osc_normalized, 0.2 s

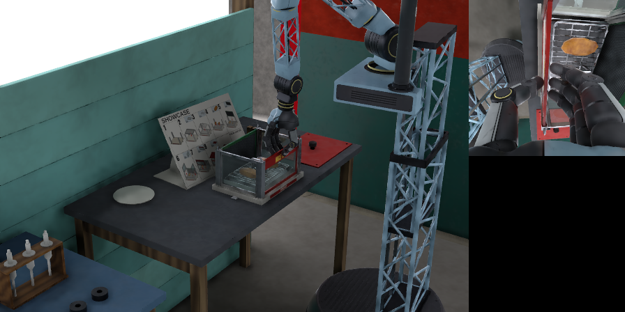R 380 224 172, 9 -1 -100, 99 -11 9, 8, tips 0 -18 175, 30 13 178, 0 14 178, -30 14 178. Base. Camera -716 2552 1275, 45 -80 -40, -87 -49 0

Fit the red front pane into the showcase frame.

[0.000, 0.000, 0.000, 0.000, 0.000, 0.000, 0.76, 0.000, 0.000, 0.003, 0.000, 0.000, 0.000, 0.000, 0.000, 0.000, 0.000, 0.000, 0.000, 0.000, 0.000, 0.000]
